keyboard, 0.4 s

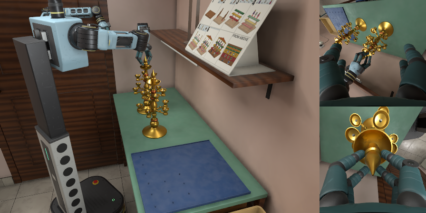R -111 424 1502, 0 100 0, -81 0 -59, 27, tips 19 -21 132, 19 22 132, -19 15 131, -19 -15 131. L -350 296 1598, 41 81 -43, -7 50 86, 112, tips 19 66 131, 19 -66 131, -19 -66 131, -19 66 131. Base. Camera 782, 0 45 89, 100 1 0

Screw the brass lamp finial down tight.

R> d7 w3 e22 x18 thumb 0 18 -5 index 0 -22 -8 middle 0 -18 -8 ring 0 16 -8
